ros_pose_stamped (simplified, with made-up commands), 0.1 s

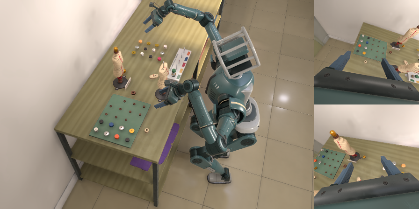R 570 -393 353, 72 16 -68, 21 -98 0, 81. L 433 257 397, 72 -13 -68, -17 -98 0, 91. Base. Camera 364 1243 1585, 5 -62 -78, -100 -8 0
right_pose: {position: {x: 0.5700, y: -0.3927, z: 0.3527}, orientation: {x: -0.911, y: -0.099, z: -0.397, w: 0.042}}
right_gripper: {position: 0.0811}
left_pose: {position: {x: 0.4330, y: 0.2572, z: 0.3975}, orientation: {x: 0.913, y: -0.080, z: 0.398, w: 0.034}}
left_gripper: {position: 0.0915}
base: {forward: 0.0000, left: 0.0000, turn_left: 0.000}

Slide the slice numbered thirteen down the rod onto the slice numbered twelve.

right_pose: {position: {x: 0.5696, y: -0.3903, z: 0.3483}, orientation: {x: -0.910, y: -0.113, z: -0.396, w: 0.048}}
left_pose: {position: {x: 0.4328, y: 0.2579, z: 0.3973}, orientation: {x: 0.913, y: -0.080, z: 0.398, w: 0.034}}
